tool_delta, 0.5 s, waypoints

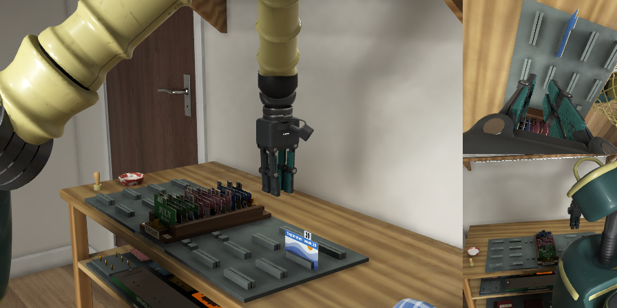R 93 398 1348, 0 100 1, -83 0 -56, 24. Camera 541, 0 24 97, 100 2 0

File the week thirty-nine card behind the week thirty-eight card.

R646529524500501500500
